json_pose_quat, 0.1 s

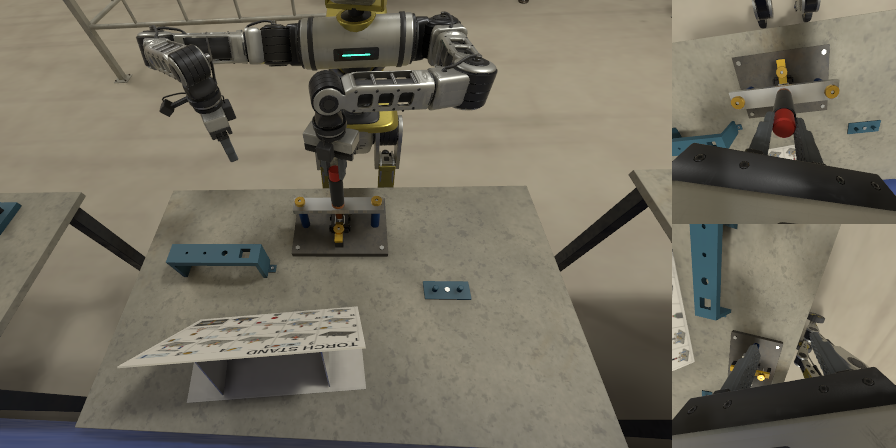R 350 -321 282, 0 0 -100, -88 -47 0, 70. L 416 -51 256, 0 0 -100, 34 94 0, 28. Base. Camera 915 9 800, -54 -8 -84, -4 100 -7
{"right": {"position": [0.350, -0.321, 0.282], "rotation": [0.002, 0.859, -0.513, 0.001], "gripper": 0.070}, "left": {"position": [0.416, -0.051, 0.256], "rotation": [0.001, 0.173, 0.985, 0.001], "gripper": 0.028}, "base": [0.000, 0.000, 0.000]}

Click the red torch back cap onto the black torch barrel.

{"left": {"rotation": [0.000, 0.173, 0.985, 0.000], "gripper": 0.038}}
